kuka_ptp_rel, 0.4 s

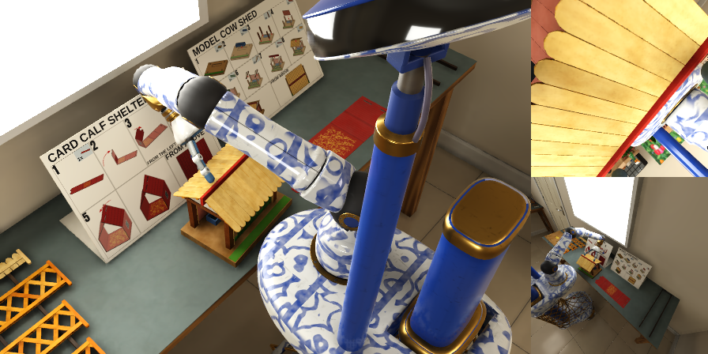R joints -23 62 -37 73 17 104 156, 438 0 168, -77 -10 -63, -62 -9 78, 142, tips 0 -82 147, 70 41 147, -70 40 147. Torso joints 581. Base. Camera -290 640 1207, 45 -49 -75, -74 -68 0

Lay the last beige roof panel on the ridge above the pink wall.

PTP_REL {A1 1.04, A2 0.94, A3 0.07, A4 -4.20, A5 0.10, A6 2.90, A7 0.45}
